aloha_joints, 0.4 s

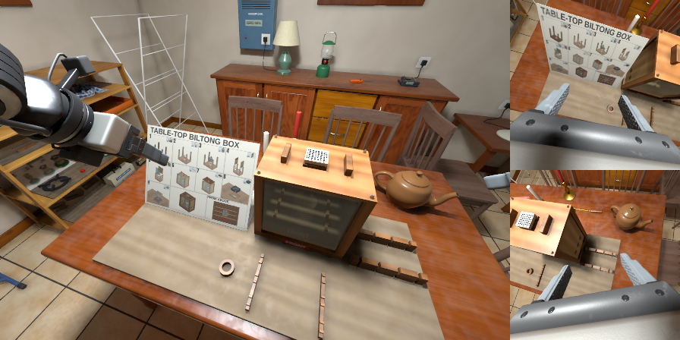R joints 115 105 -89 128 -88 80 15, 359 -399 405, 57 10 -82, 17 -99 0, 90. L joints 111 75 -94 135 -101 75 50, 414 239 388, 56 -12 -82, -21 -98 0, 90. Torso joints 487. Base. Camera 124 4 609, 76 3 -65, 5 -100 0
[1.942, 1.301, -1.641, 2.349, -1.761, 1.301, 0.881, 0.82, 2.007, 1.835, -1.548, 2.242, -1.535, 1.397, 0.257, 0.82, 0.487, 0.000, 0.000, 0.000]

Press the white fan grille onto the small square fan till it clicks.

[1.954, 1.645, -1.564, 2.329, -1.622, 1.337, 0.518, 0.82, 2.007, 1.834, -1.548, 2.242, -1.536, 1.398, 0.258, 0.82, 0.487, 0.000, 0.000, 0.000]
